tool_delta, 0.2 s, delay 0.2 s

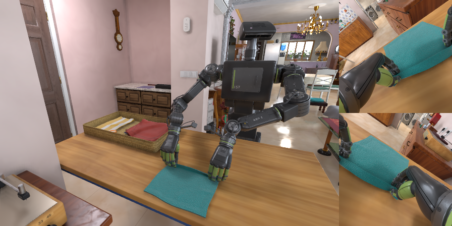R 18 478 689, 11 99 -11, -46 -5 -89, 6, tips 15 34 125, 21 56 126, 4 54 125, -13 54 122, -27 55 110. L 177 478 598, -15 99 3, 49 5 87, 7, tips 15 -34 125, 21 -56 125, 4 -56 125, -13 -50 122, -28 -52 110. Base. Camera 1295, 0 31 95, 100 1 0

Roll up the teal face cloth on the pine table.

R500500505501500500494t500501499i500492499m500494501r500493499l500495500 L499499503500500500493t500497499i500508499m500507501r500503500l500503500 B500500500
